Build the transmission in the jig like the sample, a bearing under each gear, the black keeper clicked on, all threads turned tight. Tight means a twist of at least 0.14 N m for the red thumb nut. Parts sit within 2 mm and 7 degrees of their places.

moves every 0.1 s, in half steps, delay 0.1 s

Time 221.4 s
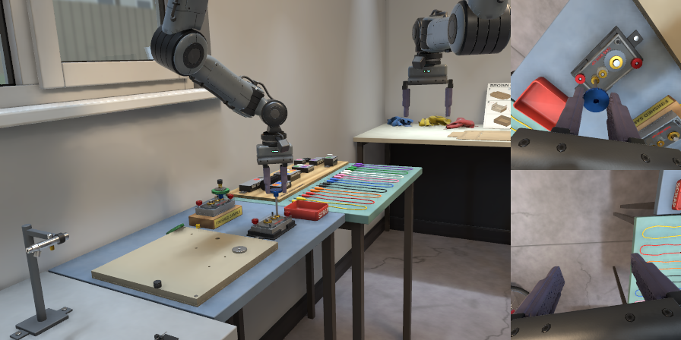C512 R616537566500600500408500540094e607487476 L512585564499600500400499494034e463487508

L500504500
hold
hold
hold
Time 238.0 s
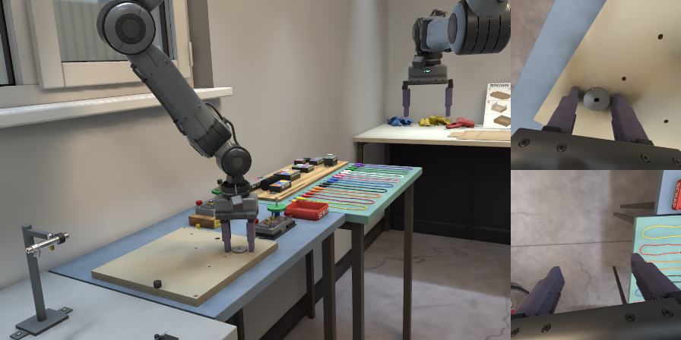C512 R616537566500600500408500540094e607487476 L488605512501600500401500512038e442477483

L499500498500500500466
hold
hold
hold
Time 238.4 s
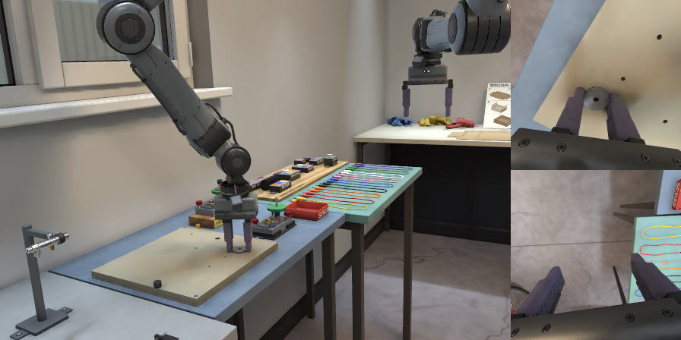C512 R616537566500600500408500540094e607487476 L488605512501600500401501512034e442477483

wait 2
L507484510
L513468523
L522458547
L531452567
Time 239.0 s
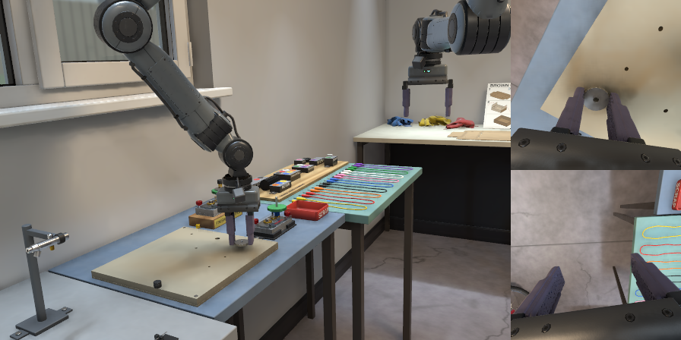C512 R616537566500600500408500540094e607487476 L490599517501600500401501512034e441476484

L537452580
L541454583
L542454584
L542454586
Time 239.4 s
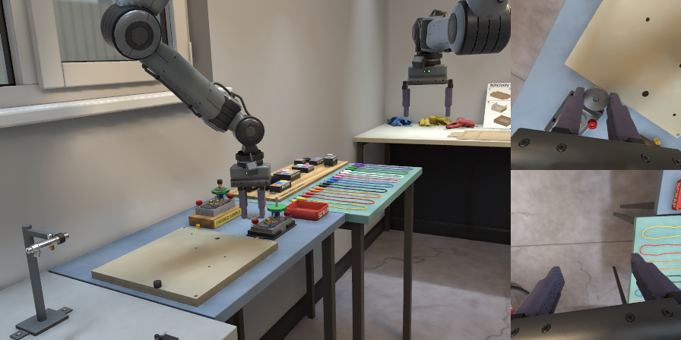C512 R616537566500600500408500540094e607487476 L499588536501600500401501512034e445480489

L542454584e544526537
L543456582
L540458581
L537464575
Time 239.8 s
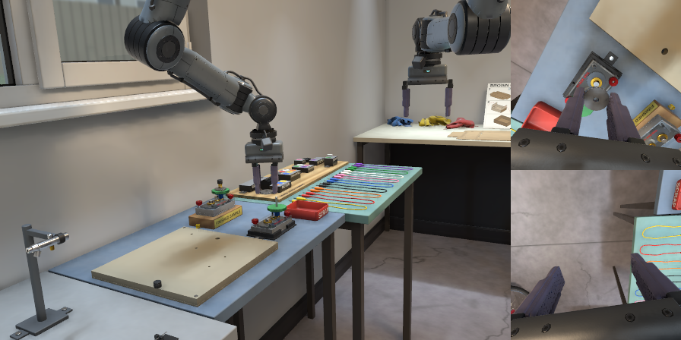C512 R616537566500600500408500540094e607487476 L508578554501600500401501512034e456485497

L529478557
L520490537
L508498516
hold
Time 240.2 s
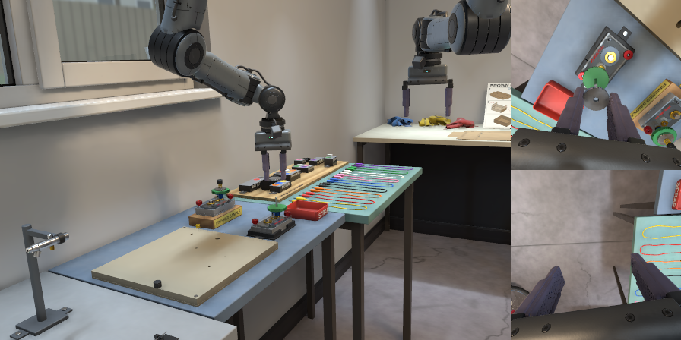C512 R616537566500600500408500540094e607487476 L513575564501600500401501512034e463488503

hold
L500500500
L500502500
L500512500
L500524500
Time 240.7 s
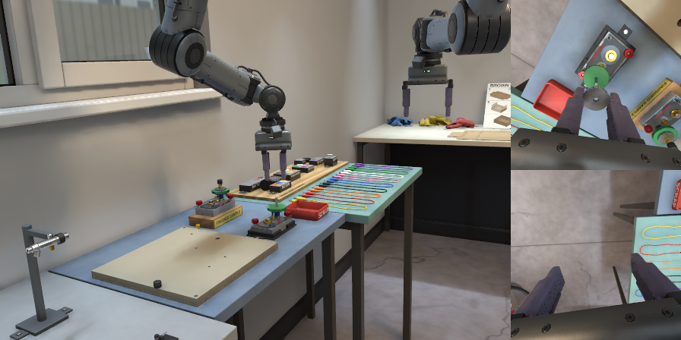C512 R616537566500600500408500540094e607487476 L513575564501600500401501512034e463488503

L502536499
L502542499
L500536500
L500524500
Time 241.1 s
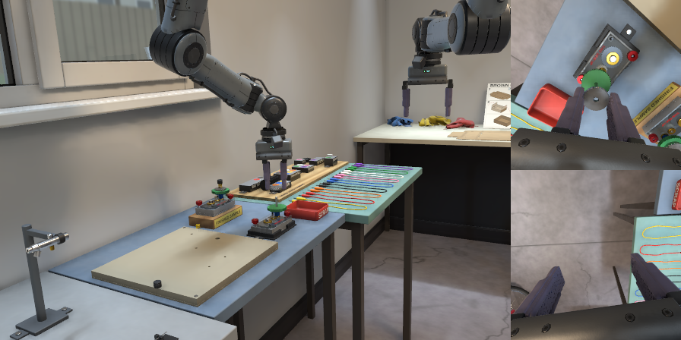C512 R616537566500600500408500540094e607487476 L513583563500600500401500512034e463487506

L500516500
L500510500
L498508501
L500508500
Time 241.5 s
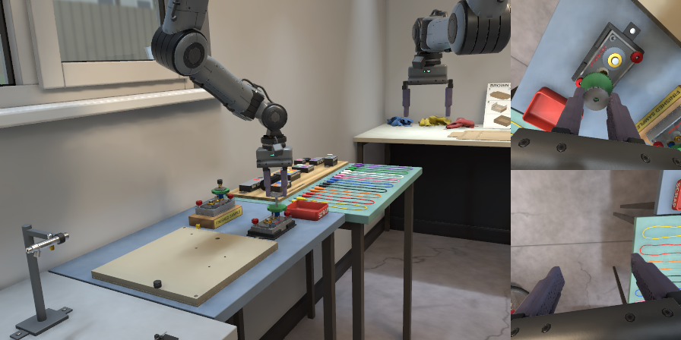C512 R616537566500600500408500540094e607487476 L513587564501600500401501512034e464487507

L500506500
hold
L500502500
hold
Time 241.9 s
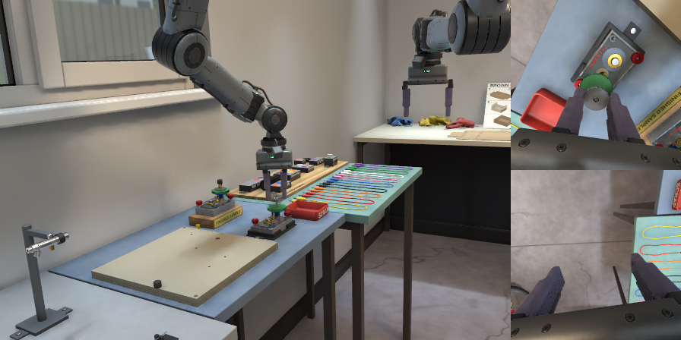C512 R616537566500600500408500540094e607487476 L512588564501600500401501512034e464487508

hold
hold
L500514500
L500528500
